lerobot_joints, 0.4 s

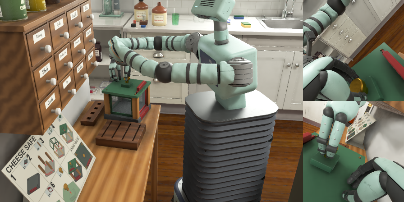R joints 46 72 -25 91 134 -85 4, 510 -300 921, -24 24 -94, 68 73 1, 14, tips 12 26 105, 18 52 105, 3 53 105. L joints 100 -3 -52 41 124 -91 -25, 473 -225 956, -1 1 -100, 37 93 0, 26, tips 13 -20 105, 18 -58 106, 4 -59 105. Torso joints 193. Base. Camera 712 1263 1583, -22 -86 -45, -97 24 0
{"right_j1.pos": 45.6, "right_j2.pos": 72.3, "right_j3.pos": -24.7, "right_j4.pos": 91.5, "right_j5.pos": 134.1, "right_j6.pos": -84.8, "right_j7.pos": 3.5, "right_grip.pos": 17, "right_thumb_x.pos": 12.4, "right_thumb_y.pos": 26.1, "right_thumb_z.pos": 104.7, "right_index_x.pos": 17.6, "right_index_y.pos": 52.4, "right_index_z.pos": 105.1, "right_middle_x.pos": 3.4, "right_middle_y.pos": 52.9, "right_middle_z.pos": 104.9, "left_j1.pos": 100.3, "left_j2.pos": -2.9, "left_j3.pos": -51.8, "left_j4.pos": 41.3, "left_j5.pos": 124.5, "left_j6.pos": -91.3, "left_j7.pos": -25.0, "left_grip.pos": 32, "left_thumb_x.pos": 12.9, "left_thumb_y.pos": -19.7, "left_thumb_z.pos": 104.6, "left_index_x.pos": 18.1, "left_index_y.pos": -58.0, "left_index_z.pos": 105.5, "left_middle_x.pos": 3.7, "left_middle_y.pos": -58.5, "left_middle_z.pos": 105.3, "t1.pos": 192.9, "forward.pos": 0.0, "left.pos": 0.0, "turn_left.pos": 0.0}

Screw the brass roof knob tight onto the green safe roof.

{"right_j1.pos": 45.5, "right_j2.pos": 71.7, "right_j3.pos": -25.2, "right_j4.pos": 90.9, "right_j5.pos": 133.8, "right_j6.pos": -85.0, "right_j7.pos": 3.3, "right_grip.pos": 23, "right_thumb_x.pos": 12.2, "right_thumb_y.pos": 26.3, "right_thumb_z.pos": 104.1, "right_index_x.pos": 17.6, "right_index_y.pos": 51.9, "right_index_z.pos": 104.9, "right_middle_x.pos": 2.4, "right_middle_y.pos": 62.5, "right_middle_z.pos": 108.5, "left_j1.pos": 100.5, "left_j2.pos": -2.0, "left_j3.pos": -54.5, "left_j4.pos": 41.8, "left_j5.pos": 125.7, "left_j6.pos": -88.3, "left_j7.pos": -25.5, "left_grip.pos": 34, "left_thumb_x.pos": 12.9, "left_thumb_y.pos": -18.7, "left_thumb_z.pos": 104.6, "left_index_x.pos": 18.1, "left_index_y.pos": -59.0, "left_index_z.pos": 105.5, "left_middle_x.pos": 3.7, "left_middle_y.pos": -59.5, "left_middle_z.pos": 105.3, "t1.pos": 193.4, "forward.pos": 0.0, "left.pos": 0.0, "turn_left.pos": 0.0}
